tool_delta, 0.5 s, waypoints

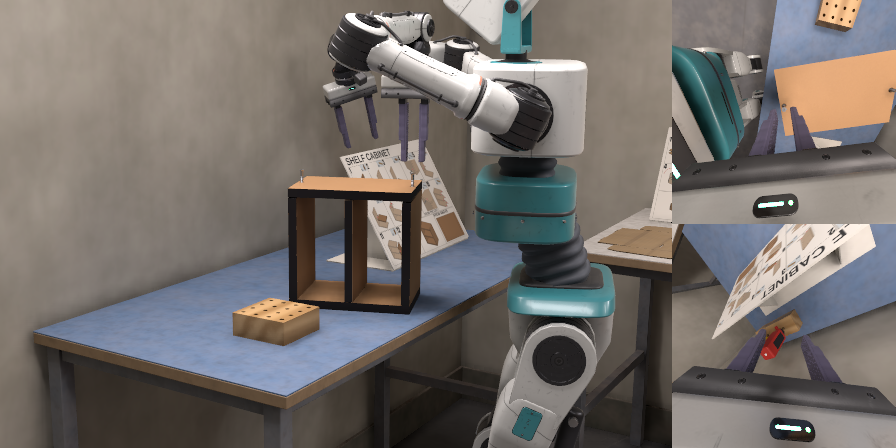R 65 322 2605, 21 93 32, -93 29 -23, 66. L 159 288 2034, 0 100 0, -97 0 23, 24. Base. Camera 605, 0 21 98, 100 0 0

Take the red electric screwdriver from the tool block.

R449483546506491571500 L500500500500500500500 B500500500
